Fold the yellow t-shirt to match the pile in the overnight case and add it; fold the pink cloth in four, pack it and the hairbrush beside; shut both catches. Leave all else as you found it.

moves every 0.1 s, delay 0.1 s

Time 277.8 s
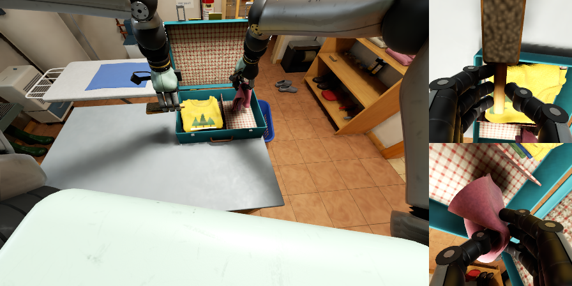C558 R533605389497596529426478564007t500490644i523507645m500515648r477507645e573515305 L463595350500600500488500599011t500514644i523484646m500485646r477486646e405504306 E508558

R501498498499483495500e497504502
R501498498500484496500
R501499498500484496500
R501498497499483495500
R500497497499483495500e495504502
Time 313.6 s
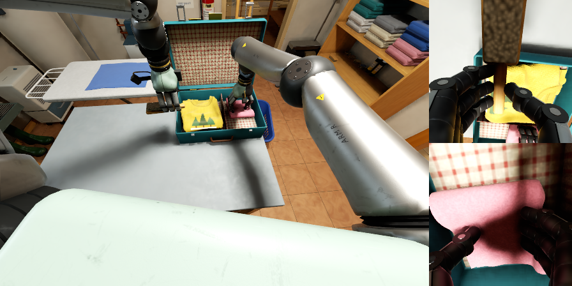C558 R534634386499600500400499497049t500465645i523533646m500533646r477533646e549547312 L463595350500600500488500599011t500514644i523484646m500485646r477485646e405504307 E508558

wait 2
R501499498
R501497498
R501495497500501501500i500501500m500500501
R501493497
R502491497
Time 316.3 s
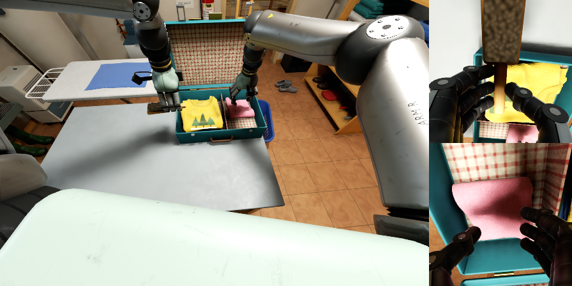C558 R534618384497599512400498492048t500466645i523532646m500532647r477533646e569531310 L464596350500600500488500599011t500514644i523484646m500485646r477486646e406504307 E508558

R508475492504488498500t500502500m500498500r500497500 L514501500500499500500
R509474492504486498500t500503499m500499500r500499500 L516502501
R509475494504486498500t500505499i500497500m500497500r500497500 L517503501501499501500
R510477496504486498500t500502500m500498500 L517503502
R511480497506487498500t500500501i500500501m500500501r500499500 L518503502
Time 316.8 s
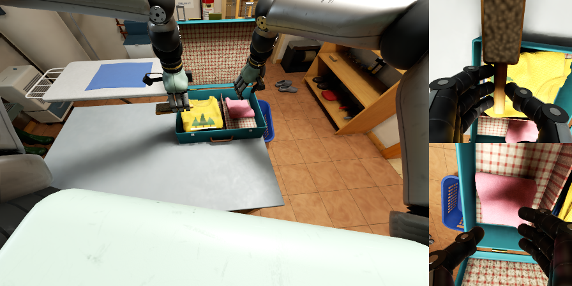C558 R538605381497598519405504469040t500471644i523530646m500529646r477530646e579522306 L472597351500600500487500599011t500514644i523484646m500485646r477486646e412505310 E508558

R512482498508487499500t500503500i500498500m500498500r500498500 L520502501
R513483499508487500500t500500501i500499500m500499500r500499500 L522502501
R516483499508487500500t500503500i500495500m500495500r500496500 L522503502
R517485500508487500500t500500501i500499500m500499500r500500501 L522503502
R517486501508487500500t500504499i500498500m500498500r500498500 L523502502e523501507
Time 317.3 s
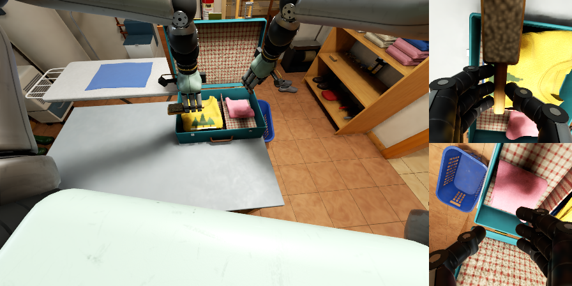C558 R545596381493595532416511448036t500472645i523527646m500526646r477527646e592515299 L483599353500600500487500599011t500514644i523484646m500485646r477486646e421506314 E508558

R518487501508487500500t500501500i500499500m500499500 L524503502e524501506
R518486501509487500500t500504500i500495500m500496500r500495500 L524503502t500488495m500507497r500506498e524503507
R518487501509487500500m500496500r500495500 L525503503e524504507
R517488501508487500500t500504500i500495500m500495500r500495500 L524503503e525504506
R516489501508487500500t500501500i500499500m500499500r500499500 L524504502
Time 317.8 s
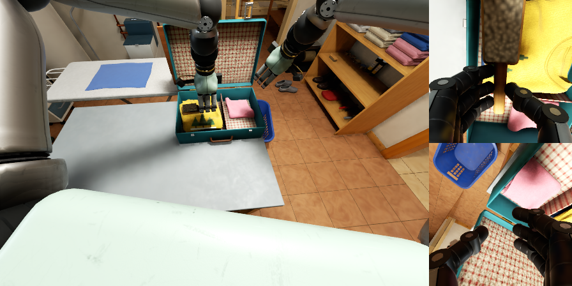C558 R555589383484589544431521431029t500476645i523523646m500523646r477523647e606514290 L496602354500600500487500599011t500514644i523484646m500485646r477486646e433507318 E508558

R515489501508487500500t500505499i500498500m500498500r500498500 L523503502
R514488501509487500500t500503500i500498500m500498500r500497500 L522503502
R512488501509487500500t500502500i500499500m500499500r500499500 L522503502
R509488501509488499500t500505498i500497499m500497499r500497499 L521503502
R508488501510488498500t500502500i500498500m500498500r500497500 L521503502
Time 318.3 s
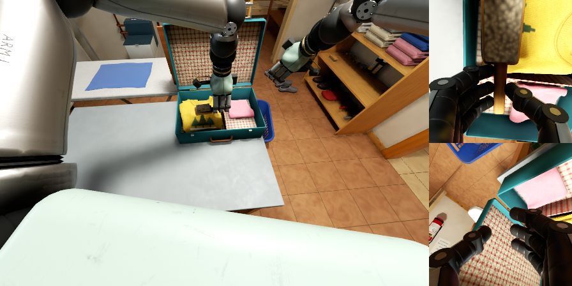C558 R562583384473581552449534421023t500479645i523520646m500520646r477520647e617516281 L509604356499600500487500599011t500514644i523484646m500485646r477486646e445509320 E508558

R506488502511489497500t500501500i500499500m500499500r500499500 L520504502
R505489502511490497500t500502500i500499500m500499500r500498500 L519504502
R505489504511490497500t500501501i500498500m500498500r500498500 L519504501501500499500
R505490506511490497500t500503500i500496500m500496500r500496500 L519504501
R504490507511491497500t500499500i500501500m500501500r500501500 L518504501
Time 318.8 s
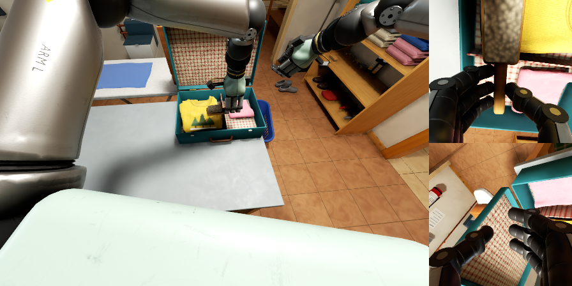C558 R566577387465571561468552421017t500482644i523518646m500518646r477517646e624518275 L520606357500600500487500599011t500514644i523484646m500485646r477486646e456512320 E508558

R504490508512491497500t500503499i500499500m500499500r500498500 L518504502
R502490509512490497500t500500501r500499500 L518504502
R502490510512490496500t500503500i500496500m500496500r500496500 L518504501
R502490510512490496500r500496500e501503500 L518504501
R501490511512490497500t500504500i500496500m500496500r500496500 L518504501
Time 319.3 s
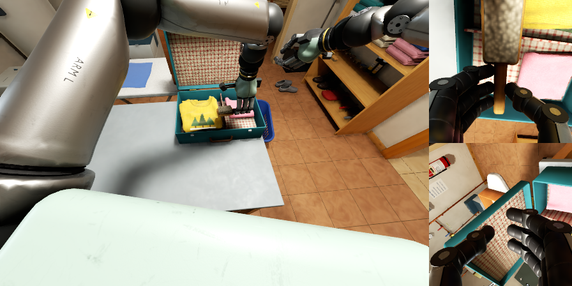C558 R568572392458560568486570430013t500484645i523515646m500515646r477515646e627521272 L531609359500600500487500599011t500514644i523484646m500485646r477486646e467516319 E508558

R499490512512490497500t500501500i500501500m500501500r500499500 L517505501
R499491512511491497500t500504499i500499500m500499500r500499500 L516505501
R498492511510491497500t500501500i500498500m500498500r500498500 L515504501
R498493509509492498500i500499500m500499500r500499500 L512503501
R497494507507494498500t500504499i500498499m500498499r500498499 L509502500
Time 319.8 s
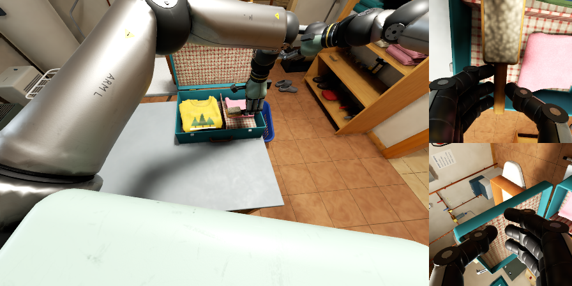C558 R568567399448548571502583444007t500487644i523513646m500513646r477511646e627523273 L540612360500600500487500599011t500514644i523484646m500485646r477486646e479521316 E508558

R497496504505497499500t500501500i500498500m500498500r500499500 L506501499
R498497502503498499500i500499500m500499500
Rt500504499i500498500m500498500r500497500
Rt500500501i500499501m500499501r500499501 L498499499
Rt500501500i500499500m500499500r500499500
